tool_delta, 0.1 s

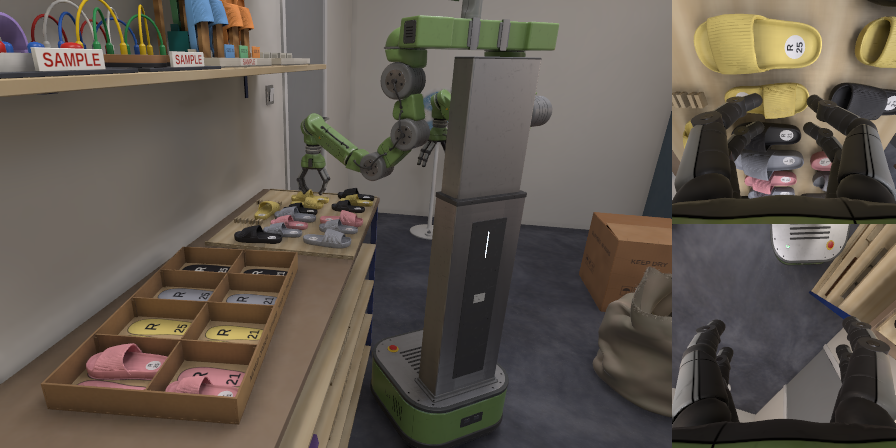R 437 413 1847, 0 100 0, -92 0 -39, 126, tips 18 -74 147, 18 74 147, -18 74 147, -18 -74 147. L -84 493 1672, 0 100 0, 98 0 -21, 49, tips 18 33 147, 18 -32 147, -18 -32 146, -18 33 146. Base. Camera 575, 0 36 93, 100 -1 0

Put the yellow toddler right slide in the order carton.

R501501499500500500500 L499500500500500500499i500500500m500500500r500500500 B505496500
